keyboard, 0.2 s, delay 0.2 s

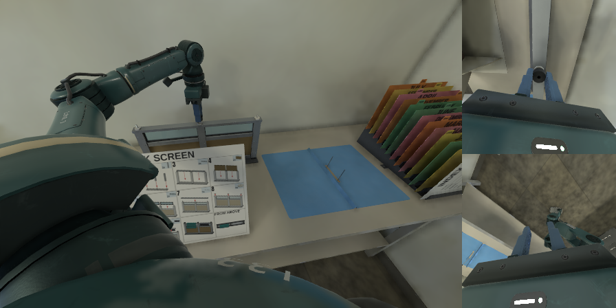R 442 277 -140, 0 100 0, -42 0 -91, 34. L -121 316 564, -1 100 0, 3 0 100, 24. Base. Head 41 42. Camera 568, 0 67 74, 100 0 0

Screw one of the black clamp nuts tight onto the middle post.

L> f3 x9
